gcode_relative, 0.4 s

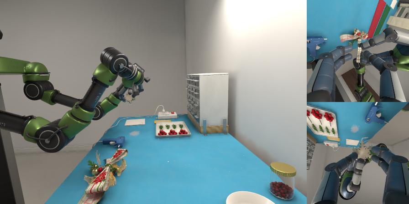R 689 -27 271, -20 71 -67, -93 -35 -9, 31, tips 0 -8 145, 12 40 147, -12 40 147. L 678 -3 272, -11 -69 -71, 15 -72 68, 25, tips 0 22 146, 12 -20 146, -12 -20 146. Camera 808 -790 364, -3 99 -17, 100 2 -6

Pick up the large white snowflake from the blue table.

T1 G91 G1 X0.0 Y0.0 Z0.0 A0.0 B0.0 C0.0 S16.9
T2 G91 G1 X-0.5 Y-7.0 Z-4.5 A0.5 B-0.2 C0.0 S20.3
T2 M100 (thumb) 0.0 -3.2 -0.6
T2 M100 (index) 0.0 2.4 -0.1
T2 M100 (middle) 0.0 2.9 -0.1
